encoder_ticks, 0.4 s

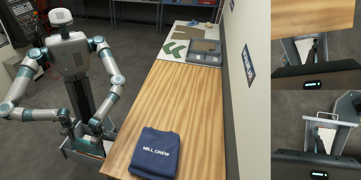R joints 63 38 -86 107 66 -84 25, 541 -174 836, 0 0 -100, -70 71 0, 9. L joints 73 4 -93 56 78 -77 -81, 703 -10 828, 0 0 -100, 71 -71 0, 9. Torso joints 788. Base. Camera 1465 -91 1941, -70 33 -63, 44 90 -2
2766,2476,1071,3263,2796,1089,2333,9,2874,2092,989,2683,2930,1174,1126,9,788,0,0,2048

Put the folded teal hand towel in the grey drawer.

2738,2467,1061,3230,2768,1118,2320,7,2846,2072,986,2633,2916,1201,1100,7,788,0,0,2048
